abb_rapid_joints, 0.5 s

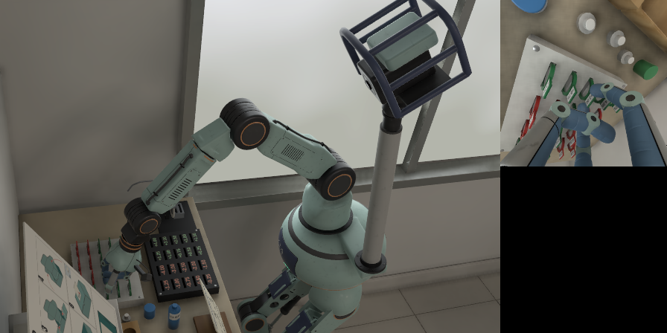R joints -9 39 90 -9 25 17, 603 87 61, 31 0 -95, 95 0 31, 29, tips 0 28 101, 17 9 147, -17 9 147. Torso joints 260. Base. Camera 751 1260 1383, -31 -74 -60, -95 30 12
MoveAbsJ [-9.0,38.8,90.4,-9.4,24.7,16.5], vmax, fine, tool0;
g_MoveTo 28.7;
Set_thumb [0.0,28.1,101.2];
Set_index [17.0,8.9,146.9];
Set_middle [-17.4,9.5,147.1];
Set_torso [260.1];
Set_base [0.0,0.0,0.0];

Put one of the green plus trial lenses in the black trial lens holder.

MoveAbsJ [-8.6,30.5,91.0,-7.0,32.3,13.6], vmax, fine, tool0;
g_MoveTo 25.6;
Set_thumb [0.0,28.1,102.3];
Set_index [14.0,9.9,145.9];
Set_middle [-13.6,9.6,146.2];
Set_base [-0.2,-0.2,0.0];
